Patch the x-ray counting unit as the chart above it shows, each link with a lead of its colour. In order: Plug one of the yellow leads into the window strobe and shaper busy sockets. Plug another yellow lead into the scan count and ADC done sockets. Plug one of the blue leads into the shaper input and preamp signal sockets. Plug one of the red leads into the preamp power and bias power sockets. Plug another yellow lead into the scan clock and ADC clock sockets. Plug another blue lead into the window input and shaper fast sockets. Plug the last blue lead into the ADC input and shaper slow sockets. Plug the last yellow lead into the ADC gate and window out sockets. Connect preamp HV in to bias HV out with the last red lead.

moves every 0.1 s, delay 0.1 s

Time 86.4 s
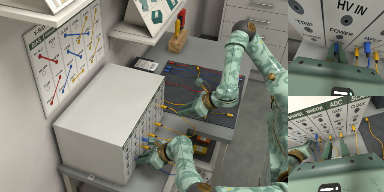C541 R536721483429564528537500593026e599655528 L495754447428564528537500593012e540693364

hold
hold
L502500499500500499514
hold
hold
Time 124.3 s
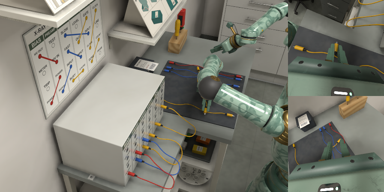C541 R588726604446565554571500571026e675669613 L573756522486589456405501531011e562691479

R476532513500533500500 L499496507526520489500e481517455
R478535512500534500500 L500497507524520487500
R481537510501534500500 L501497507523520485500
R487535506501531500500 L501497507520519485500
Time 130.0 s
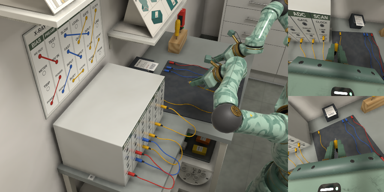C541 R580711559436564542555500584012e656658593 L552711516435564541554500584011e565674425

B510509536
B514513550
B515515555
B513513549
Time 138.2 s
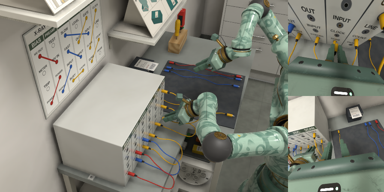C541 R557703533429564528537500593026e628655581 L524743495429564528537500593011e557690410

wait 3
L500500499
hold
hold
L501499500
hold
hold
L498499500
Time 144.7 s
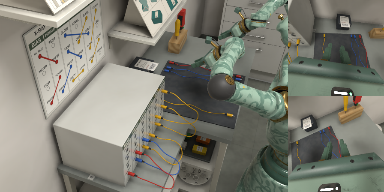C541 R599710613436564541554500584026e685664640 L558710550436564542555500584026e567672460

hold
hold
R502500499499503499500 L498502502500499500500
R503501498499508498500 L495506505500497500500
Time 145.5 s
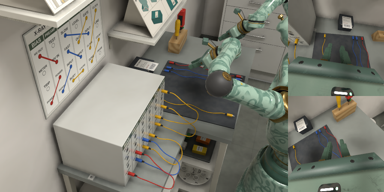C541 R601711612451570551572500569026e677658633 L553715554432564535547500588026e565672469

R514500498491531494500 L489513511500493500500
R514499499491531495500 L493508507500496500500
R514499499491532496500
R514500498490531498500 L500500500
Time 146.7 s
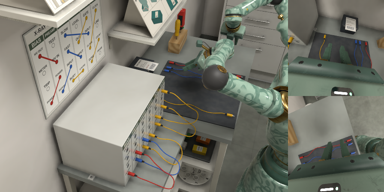C541 R616716606527588538582500442026e659661625 L549720558430565529539500592026e564673475

R504518483502531497500
R503519481504530494500
R502520480505529490500
R501521480506528487500e473517485
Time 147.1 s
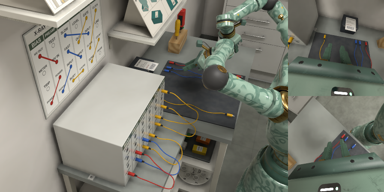C541 R617724599547585525548500412026e650668623 L549720558430565529539500592026e564673475

R500523479505528485500e472520484
R499524479504527484500e474526488
R500529478501528486500e480534499
R500533478500528490500e488540510
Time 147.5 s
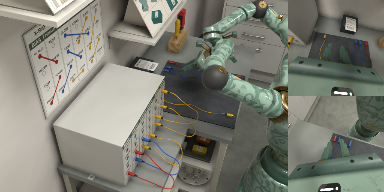C541 R617734590571570507509500400026e640679618 L549720558430565529539500592026e564673475

R501535479499528494500
R501533482499525497500
R502525487499518499500
R502516492500512500500
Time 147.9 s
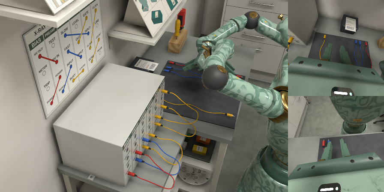C541 R617747583574564481475500403026e638693624 L549720558430565529539500592026e564673475

R501507496500506501500
hold
hold
hold
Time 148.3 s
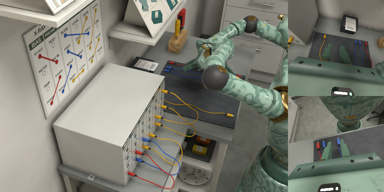C541 R617751580572564473465500406026e640699628 L549720558430565529539500592026e564673475

hold
hold
hold
L501500501
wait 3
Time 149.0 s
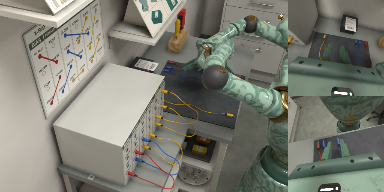C541 R617751581572564473465500406026e640699628 L549720558430565529539500592026e564673476

R503503498
R506508496
R510514494
R513518492500501500500
R511520493
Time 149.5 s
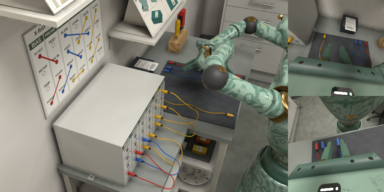C541 R620756579572564473465500406026e641704630 L549720558430565529539500592026e564673476

R507518495
R503514497
R501508499
R501504500
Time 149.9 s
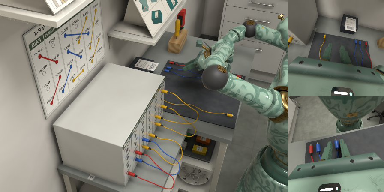C541 R623762577572564472464500407026e641708630 L549720558430565529539500592026e564673476

hold
hold
R500500500500500500474
hold
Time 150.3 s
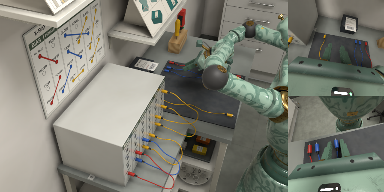C541 R623763577572564472464500407023e641708630 L549720558430565529539500592026e564673476

hold
hold
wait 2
R500496500
R500493500500499501500
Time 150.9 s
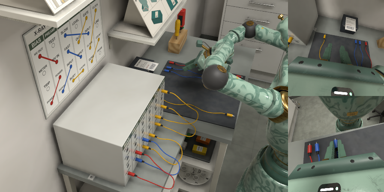C541 R623763577572564472464500407012e641708630 L549720558430565529539500592026e564673476

R500488500502497505500
R499487500503493509500
R498487502504488515500
R497490503505484519500
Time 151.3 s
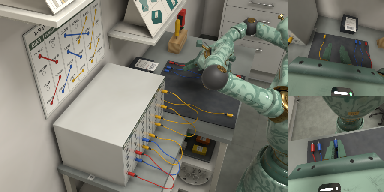C541 R622758577565573481473499404012e642702630 L549720558430565529539500592026e564673476

R496493503505482524500 L500501505
R494495503504481527500 L498504511
R494496504501480528500 L496509522
R493496504499479528500 L493513531
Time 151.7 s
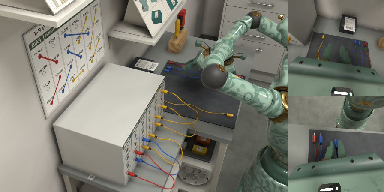C541 R620756579541591499497500400012e644695632 L548721561430565529539500592026e564673478

R493496504497479527500 L491517540
R493495504496480526500 L490519545501500501500
R494495503494482524500 L490520547
R495496503494484521500 L490520547e509511542
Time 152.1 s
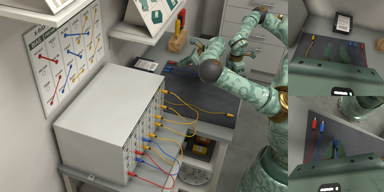C541 R617754580503600501527500404012e653691638 L544729578429565529538500592026e564678493

R497498502495488515500 L490520547e511514542
R498498501496493509500 L490520545e511520540
R499499500498497504500 L491525540e512521537
L492527535e514519534
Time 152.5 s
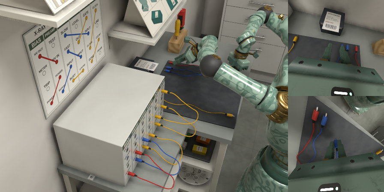C541 R615753581484599493541500409012e662694645 L539738598429565529538500593026e568685511

L495526527e511521526
L497524520
L497519512
L498512507
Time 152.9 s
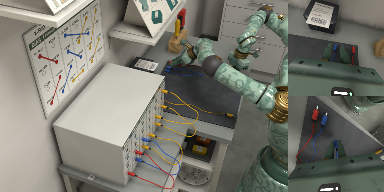C541 R615753581484598493542500409012e663694645 L537750609430565529538500592026e573695524

L500505503
hold
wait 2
L500499500
hold
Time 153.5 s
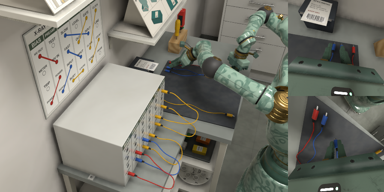C541 R615753581484598493541500409012e663694645 L537752610429565529538500592026e573696524

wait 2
L498503500500501500500
L496507500500502500500
L492513501500503500500
L491517501500503500500
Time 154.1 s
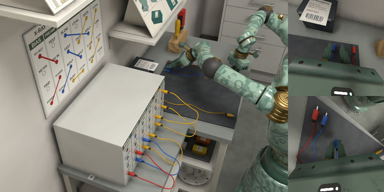C541 R615753581484598493541500409012e663694645 L536753610430565530540500592026e573697524

L493519501500502500500
L495516501
L499512500500501500500
L500507499
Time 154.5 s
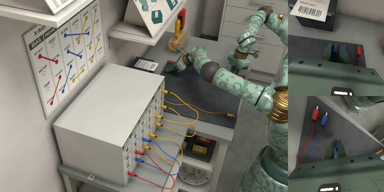C541 R615753581484598493541500409012e663694645 L532761610431565532542500591026e572703524

hold
hold
L500500500500500500474
hold
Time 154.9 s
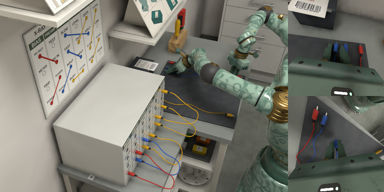C541 R615753581484598493541500409012e663694645 L532762610431565532543500590026e572704524

hold
hold
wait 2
L502494499
R500499500500499500500 L503486498
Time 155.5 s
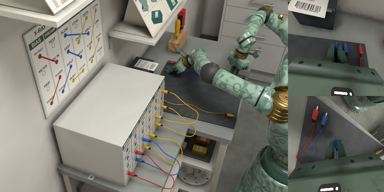C541 R615753581484598493541500409012e663694645 L533762610431565532543500590012e572703524

R500497500500496499500 L505472497
R499495500501493497500 L508461496
R500491501503487494500 L510452495
R501486503505481492500 L510448494
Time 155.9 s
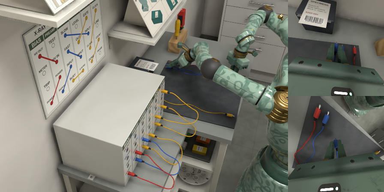C541 R615751581489599493551500414012e662692644 L535747609431565533543500590012e572693521

R503482505508476491500 L510449491
R506480506510473490500 L510455486e500471484
R507479506511471490500 L510464477500501500500e494476476
R506479505512470491500 L510473469500502500500
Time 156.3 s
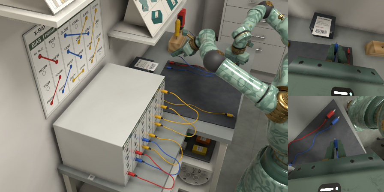C541 R617743584503600505579500439012e658681638 L540729603431564533544500590012e571681514

R504479505513470492500 L509481462500502500500
R501479505513471494500 L509486457500502500500
R496479504514471496500 L509488456499502500500
R491479503514471497500 L509488455499502499500
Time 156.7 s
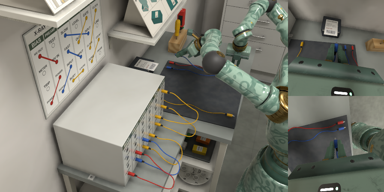C541 R617735586505596526597501477012e656668629 L544722586432564536547500588012e567673498

R486479502515471498500 L509488455500502499500
R480480501515470500500 L510488455500502499500
R474479500515470502500 L510488455499502500500
R470479499514471504500 L510488455499502500500
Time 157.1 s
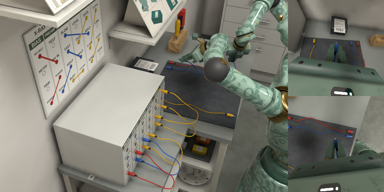C541 R608726587491589545598500520012e655658617 L548717568434564539550500586012e566669479

R466479498513471505500 L509488456500502500500
R462479498513470506500 L509488456500502499500
R462479497512471508500 L509489459500502499500
R463479497511471510500 L508491464
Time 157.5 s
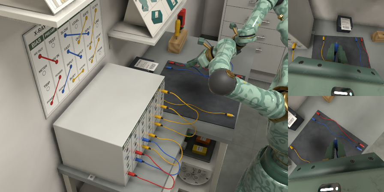C541 R595719586467579552584500554012e656653612 L551713552435564541553500585012e568669464

R469481498510474510500 L506493474499501500500
R475484499508477509500 L504495483
R483488499505483507500 L502498492
R491493499502489504500
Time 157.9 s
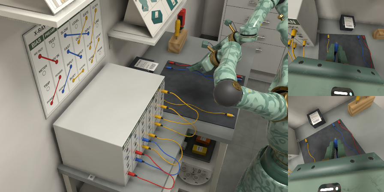C541 R583712585441567545560500580012e659652613 L554710542436564542554500584012e570671451

R497496500501495502500
hold
hold
hold
hold
